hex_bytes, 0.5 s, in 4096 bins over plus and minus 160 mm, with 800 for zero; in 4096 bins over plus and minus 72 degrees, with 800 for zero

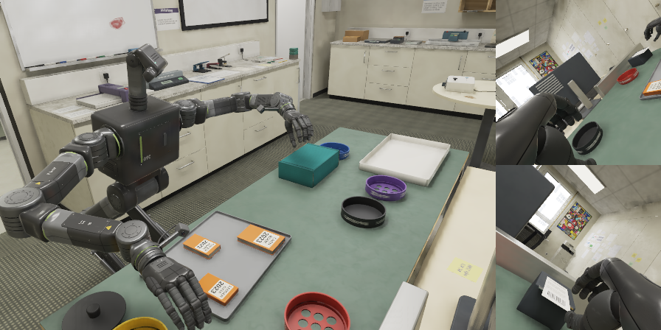R -109 527 442, 47 73 -50, 49 -69 -54, 26, tips 15 27 124, 21 67 125, 4 67 125, -13 67 122, -28 70 109. L 169 470 1165, 17 82 -55, -24 57 78, 60, tips 15 -10 124, 21 -84 125, 4 -84 125, -13 -85 121, -28 -86 109. Base. Camera 654, -1 43 90, 100 3 0

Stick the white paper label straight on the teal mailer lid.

802826ACB6E17FF7FCC9F8028327F38007E77F37FE7EA7F38007F28007FE7E18007FC7FF805800800800605800800800800800800800800800800800800800800800800800800
